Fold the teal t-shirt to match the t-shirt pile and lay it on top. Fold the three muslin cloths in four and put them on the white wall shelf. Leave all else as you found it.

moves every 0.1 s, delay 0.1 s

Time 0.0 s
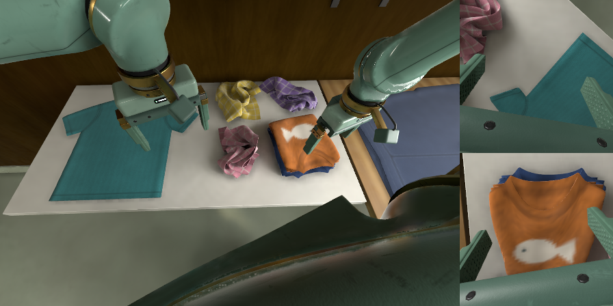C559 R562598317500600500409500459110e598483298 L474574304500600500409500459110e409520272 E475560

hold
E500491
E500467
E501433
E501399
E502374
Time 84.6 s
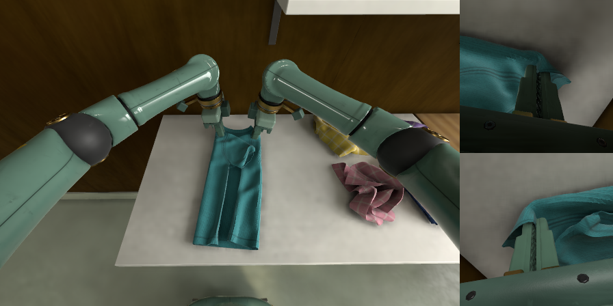C552 R520609354483598509489507401003e581562298 L494609357519598505510493599003e433558302 E500552

R499485491508499502500 L500486490507501497500
R498485490508499502500 L499485489508501497500
R499486489508500501500 L499486489508501497500
R498487488508500501500 L499487489507500497500
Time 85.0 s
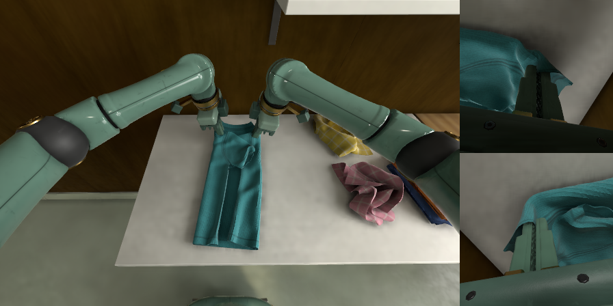C552 R520603350481596521489519402002e588562296 L494603353523596516511481598003e424558301 E500552

R498487488508499501500 L499487489507500497500
R499487489507499500500 L499487489507501497500
R499488488507500500500 L499488488507501498500
R499488488508500500500 L499488488508500498500
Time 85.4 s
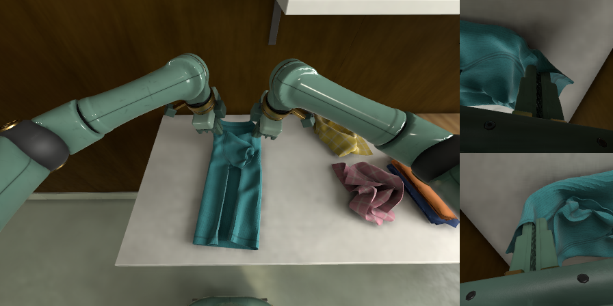C552 R519598346480593531489529405002e593561294 L493598348527593526510471595003e416558299 E500552

R498488487508499500500 L499488487508500498500
R498488487508499500500 L499488487507501498500
R498489486508500500500 L498489487507501499500
R499490486507500500500 L499490487507500498500
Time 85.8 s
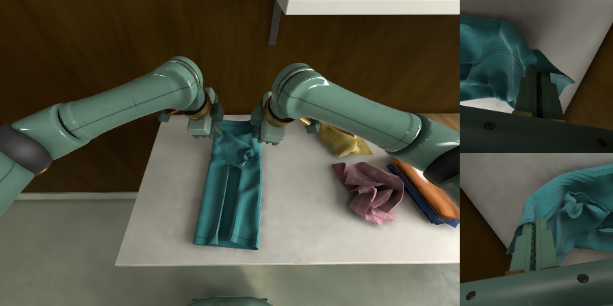C552 R518593340480588542490541409002e596561293 L492593343529589536510460591003e411558297 E500552

R499492489506500500500 L499492488506500498500
R499494492505499500500 L499494491505501499500
R499497495
L500499498
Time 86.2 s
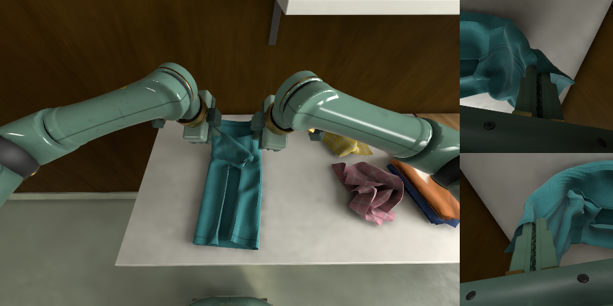C552 R518590337479585548491547412002e598561292 L492590339531585542510453588003e408558295 E500552

hold
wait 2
B497500500
B487501500
B473502500
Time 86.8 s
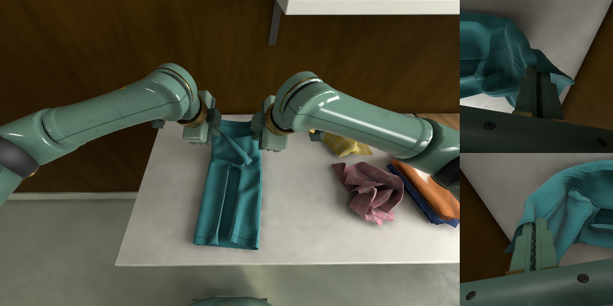C552 R518591337479586547491546412002e598561290 L492591339531586542510454588003e407558293 E500552

B459504500
B448506501
B442506501
B440506501
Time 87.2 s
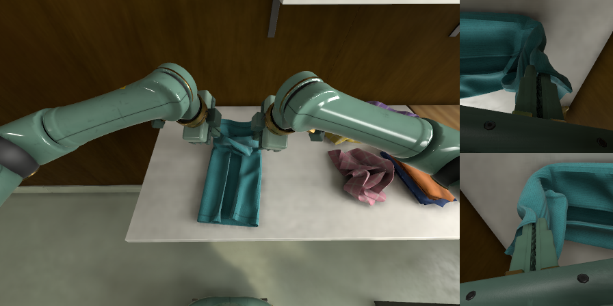C552 R518590337479586547491546412002e597561288 L492591339531586542510454588003e407558292 E500552

B442506501
B449505501
B461504501
B475503500
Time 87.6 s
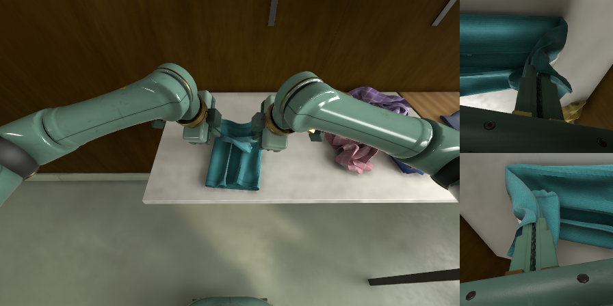C552 R518590337479585548491547412002e598561291 L492590340531585542510453588003e408559294 E500552

hold
hold
hold
hold
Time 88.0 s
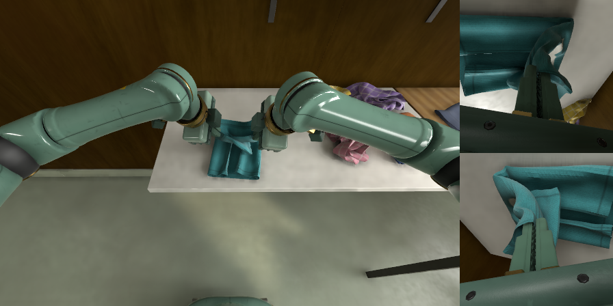C552 R518591337479586547491546412002e598561291 L492591339531586542510454588003e408558295 E500552

hold
hold
hold
hold
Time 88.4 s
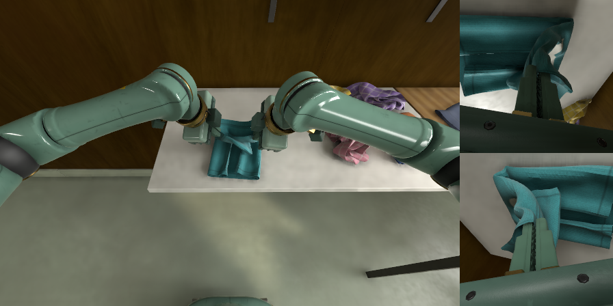C552 R518590337479586547491547412002e598561292 L492591339531586542510454588003e408558295 E500552

hold
hold
R500499499503500500500 L500499499503500500500
R500500497506500499500 L500500498506500499500
R499500495509500499500 L499500496510500499500
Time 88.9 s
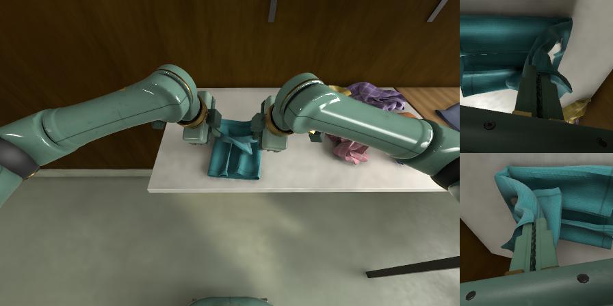C552 R518590336479584551491550414002e598561291 L492591339531584545510450586003e407559294 E500552

R499501495512500499500 L499501495512500499500
R499501494514500498500 L499501494513500499500
R500502494514500498500 L499502494514500498500
R499502494513500499500 L499503494514500498500
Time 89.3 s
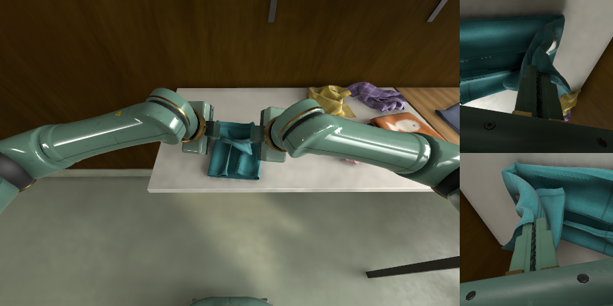C552 R518591334481574565492565424002e599566289 L491591337533574559508435576003e404564291 E500552

R499503494513501499500 L500503494513501499500
R499503494514501498500 L500503494513501499500
R499504493514500498500 L499504494514500499500
R499504493514500499500 L499504494514500499500
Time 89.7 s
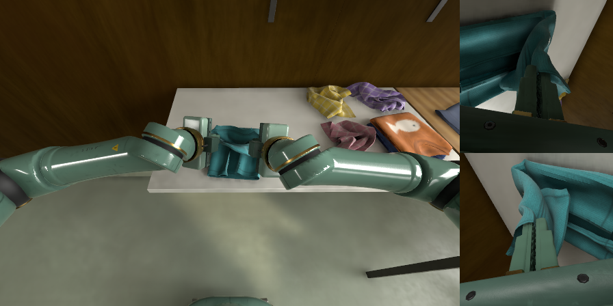C552 R518593332483560578493578438002e598571286 L491593335534560572507422562003e402571286 E500552

R499504493514500499500 L499504494514500498500
R499504493513500498500 L499505494514500498500
R499505493513500498500 L499505494514500499500
R499507493514500499500 L499506493514500499500
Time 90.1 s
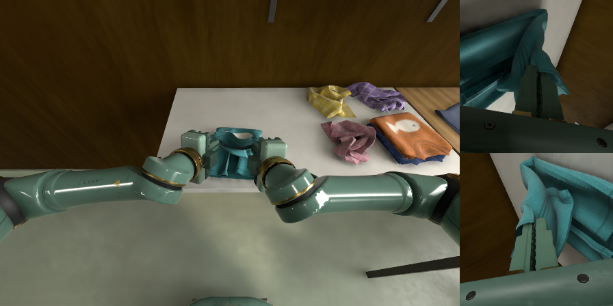C552 R517595330484545588495589454002e598577283 L491595333535544582505411546003e400577280 E500552

R499508493514500499500 L499507492514500498500
R499508493513500498500e498508495 L499509492513500498500
R499509493513500498500 L499509493513500499500
R500508494511500499500 L499508494511500499500
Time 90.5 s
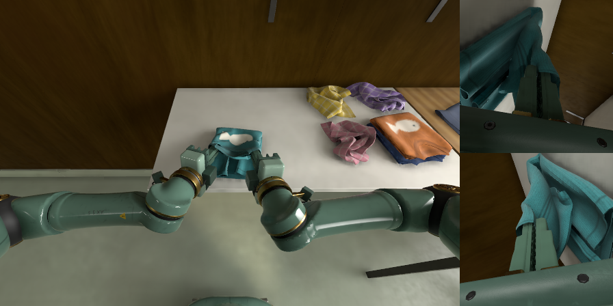C552 R517598327485527595497596472002e597581280 L491598330536527589503404528003e399583275 E500552

R500506495508500499500 L500506495509501499500
R500503497
R499501498502500500500 L500501499
hold
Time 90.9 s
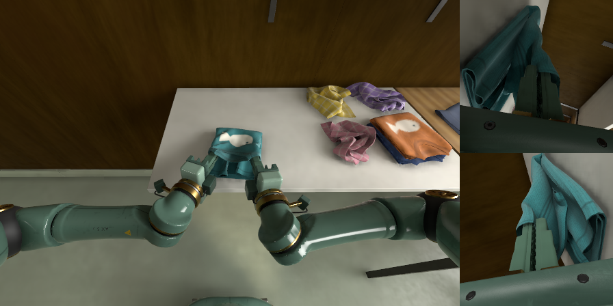C552 R517600326485520597498598479002e597583279 L490600329537520591502402521003e398585272 E500552

hold
hold
hold
L500499499
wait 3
R500502499498500500500 L499503499498500500500
R500506498495500501500 L499506498495500501500
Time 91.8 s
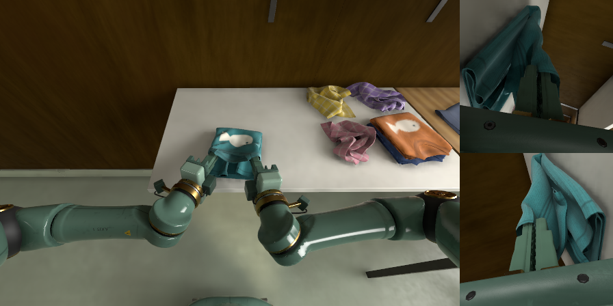C552 R517600325485521597498598479002e597583279 L490600328537521591502402522003e398585272 E500552

R500509497492500501500 L500509497492499501500
R500510497490499501500 L500510497490499501500
R500509497489499501500 L500509497489500501500e501496505
R500505498489500501512 L500505498490500501511
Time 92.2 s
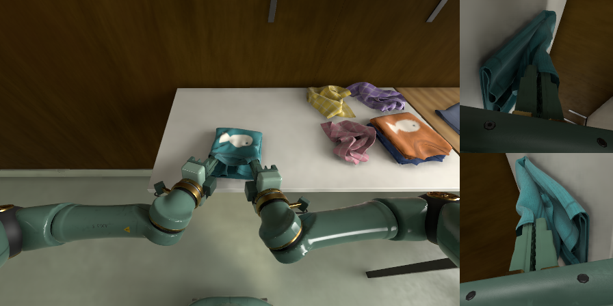C552 R516605324484533593496594466002e598583278 L490604327536533587504406534003e398584273 E500552

R500502499493500501500 L500502499493500501500
R500501499497500500500
R500500499499500500500 L499500499
R500499498 L499500497
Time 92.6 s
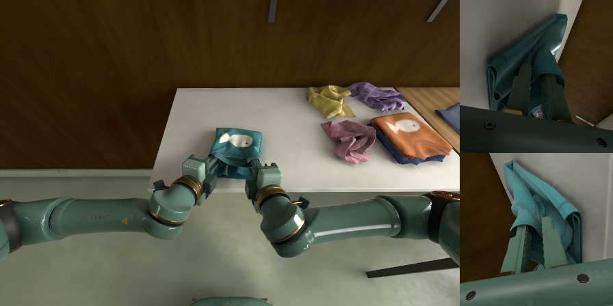C552 R516605324484539591496591459014e598583278 L490605327536539585505408540014e398583274 E500552

R500499496 L500499496
R499499494e499500500 L500499494
R499499492e498502500 L500499492
R499498490e498504498 L499499489
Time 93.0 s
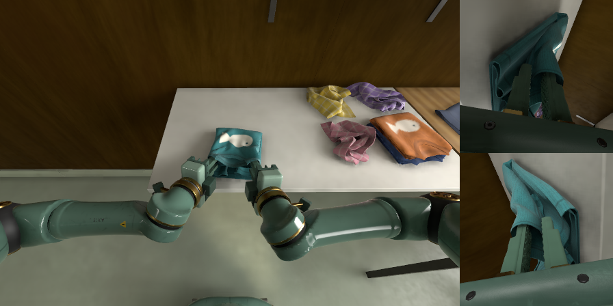C552 R516605322484539590495591459014e597583278 L490605325536539585505408540014e398584273 E500552

R499498488 L499498487
R498497487 L499497486
R498497486 L499497485
R498497487 L499497486
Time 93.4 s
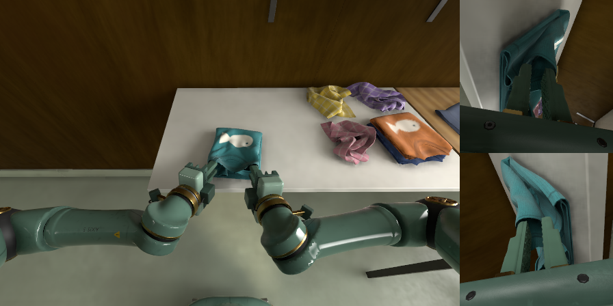C552 R516604317484540590496591459014e597586276 L489604319536539585505409540014e398586270 E500552

R498496488 L499496489
R499496489500500500504 L498496491499500500505
R501494491497500501500 L497494493496500500500
R502491493493499502505 L496491495493501500509
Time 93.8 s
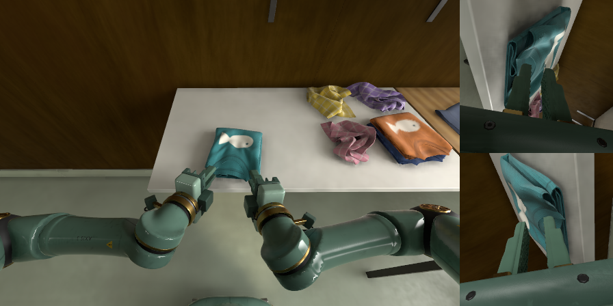C552 R515602312484541590495591458018e596589274 L489603315536541584505410542019e397587269 E500552

R504488494491498502500e506494502 L494487497491501500500e493486508
R505488496493499501500 L492485497491502500500e492484509
R504492499496500501500 L495489498494501500500e494490505
R501497500
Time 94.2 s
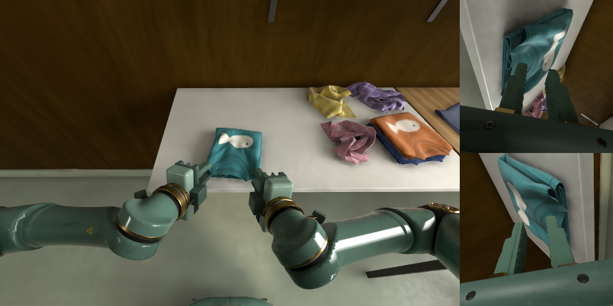C552 R517598311481549585494586449023e598587274 L486597314538550578506415552023e394582271 E500552

L500499500
hold
hold
hold
R500500499
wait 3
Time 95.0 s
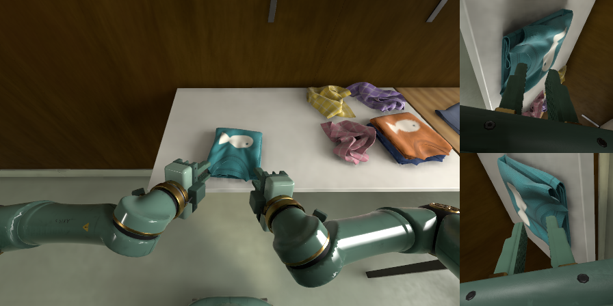C552 R517598311481549585494586449023e597587274 L486598314537550578506415552023e394582272 E500552

E492498
E471495
E439490
E405485
E376480
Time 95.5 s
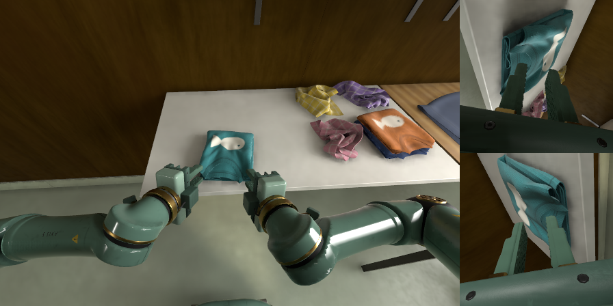C551 R506599312470549581501586448023e591588287 L475598311526550582498415553023e390582256 E492551

E358477
E353476
E362478
E383481
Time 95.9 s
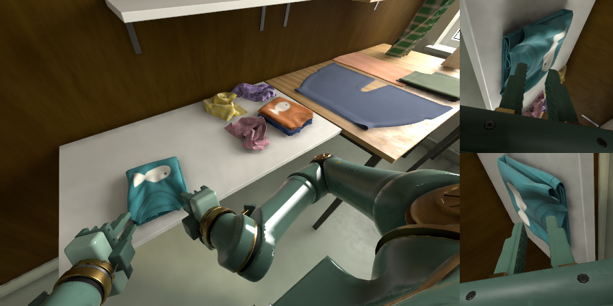C545 R461601301430549552529586457023e546589326 L435600283477550583470415543023e394584190 E459545

E416487
hold
hold
hold
